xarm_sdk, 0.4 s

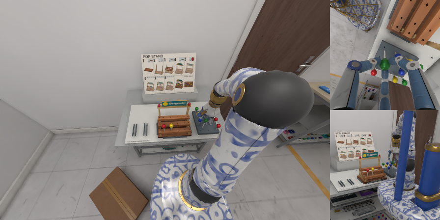R 393 -138 171, 2 -1 -100, 100 -7 2, 22, tips 0 -19 146, 16 9 146, -17 10 146. Base. Camera 17 146 738, 64 -4 -77, -7 -100 0
arm.set_servo_cartesian([392.9, -137.9, 171.1, 178.6, 0.5, 85.7])
arm.set_gripper_position(134)
arm.move_thumb(0.0, -19.1, 145.7)
arm.move_index(16.2, 8.8, 145.8)
arm.move_middle(-17.4, 10.0, 145.8)
base.move(0.0, 0.0, 0.0)

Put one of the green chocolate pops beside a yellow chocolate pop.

arm.set_servo_cartesian([395.1, -40.9, 173.9, 178.3, 0.4, 78.9])
arm.set_gripper_position(44)
arm.move_thumb(0.0, -9.8, 141.2)
arm.move_index(4.3, 2.2, 140.0)
arm.move_middle(-5.3, 2.7, 139.3)
base.move(0.1, -0.1, 0.0)
